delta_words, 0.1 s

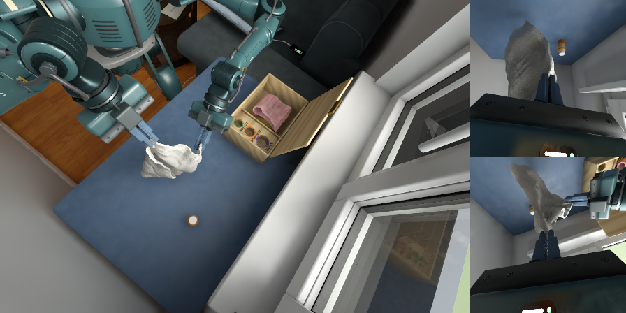R -107 443 185, 40 90 -17, 63 -14 76, 3. L -3 600 235, -27 69 -67, 83 -19 -53, 3. Base. Camera 1576, 16 93 33, 99 -17 0

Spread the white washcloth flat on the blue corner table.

R right 8 down 6 near 8 tipnear 3 ccw 8 tipleft 1 close 3 L right 15 up 14 away 11 tipaway 3 ccw 2 tipright 5 close 3 B500500500
